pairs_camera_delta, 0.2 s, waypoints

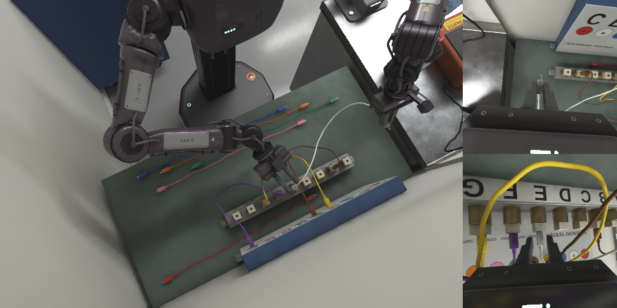R 187 95 1037, 64 72 27, 71 -69 15, 26. L 446 -96 955, 17 53 83, -90 43 -9, 12. Base. Camera 1143, 0 -22 -98

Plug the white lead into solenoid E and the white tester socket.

R: position x=-16 y=-18 z=-7 | L: position x=+0 y=+0 z=+0 grip=-12 | base forward=+0 left=+0 turn_left=+0.0
